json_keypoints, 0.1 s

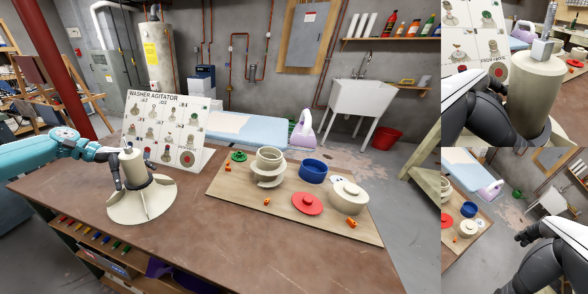R 397 -368 421, 0 0 -100, 100 0 0, 96, tips 15 -12 123, 21 106 124, 4 106 125. L 496 406 82, -25 -70 -67, -94 34 0, 71, tips 15 12 123, 16 -105 124, 6 -43 71. Base. Head 18 32. Camera 197 28 442, 81 26 -53, 31 -95 0
{"right": {"points": [397.3, -368.4, 540.9, 339.4, -368.4, 420.8, 455.4, -368.3, 420.9], "thumb": [15.0, -12.0, 123.1], "index": [21.2, 105.6, 124.3], "middle": [4.0, 106.3, 125.3]}, "left": {"points": [526.3, 489.5, 162.6, 453.1, 421.1, 82.3, 539.0, 390.2, 82.2], "thumb": [15.4, 12.2, 123.0], "index": [15.6, -105.4, 123.8], "middle": [6.1, -42.9, 70.9]}, "base": [0.0, 0.0, 0.000], "head": [0.315, 0.555]}

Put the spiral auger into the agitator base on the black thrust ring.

{"left": {"points": [526.6, 490.2, 163.1, 453.6, 421.6, 82.8, 539.1, 390.9, 82.8], "thumb": [15.5, 12.2, 123.2], "index": [15.0, -105.7, 124.1], "middle": [6.1, -43.3, 72.9]}}
